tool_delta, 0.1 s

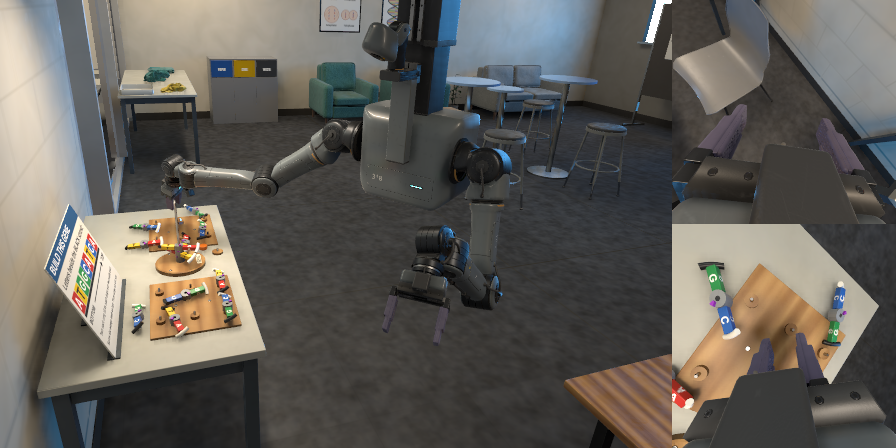R -620 749 1854, -21 88 42, 41 -31 86, 32. L 176 604 842, -28 65 -70, -93 0 37, 94. Base. Camera 854, 1 40 92, 100 -4 0

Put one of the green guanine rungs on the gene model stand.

R499499500500500500500 L501499500500500500500 B489465543
